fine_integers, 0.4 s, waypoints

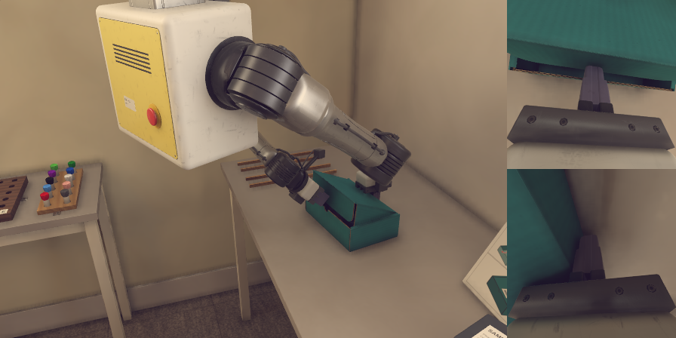R 576 -66 842, -1 1 -100, 96 -27 -1, 0. L 404 -18 901, 68 -19 -71, -27 -96 0, 0. Base. Camera -431 -817 1565, 54 72 -44, 78 -62 -6
57589,-6582,84199,-24917,-18975,43,0,40366,-1760,90051,27839,-3803,11499,0,0,0,0

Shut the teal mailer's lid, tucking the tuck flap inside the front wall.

57196,-6538,82395,-25030,-18971,-39,34,39858,-1556,90537,28059,-3843,11078,49,2,-14,0
